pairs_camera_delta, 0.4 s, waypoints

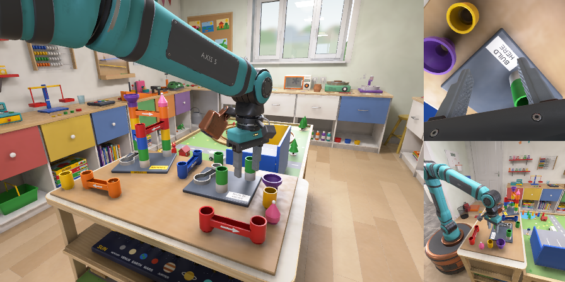R 96 78 626, 1 94 33, -81 20 -55, 56. Camera 1151, -2 -94 -33

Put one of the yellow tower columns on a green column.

position x=+59 y=+23 z=-27 rotation rx=+0.1 ry=+13.0 rz=+4.2
